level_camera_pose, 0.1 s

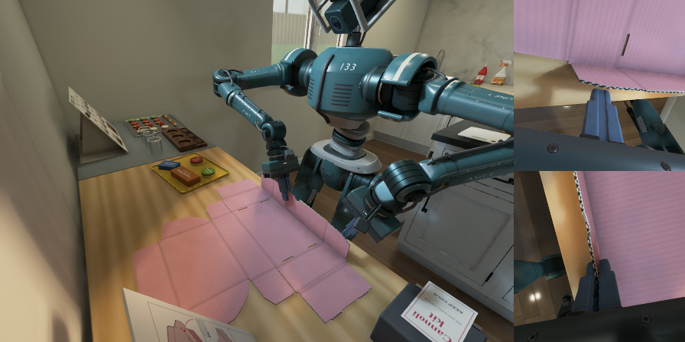R 99 430 605, 22 90 -38, -85 -1 -52, 3. L 231 413 428, -20 93 32, -49 -38 79, 0. Base. Camera 481, 0 49 87, 100 -1 0
R525607401522590462415499448003 L558603357480593532451462579000 B500500500

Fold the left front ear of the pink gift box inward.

R525609401522590463415500448000 L551607353480593532451462579000
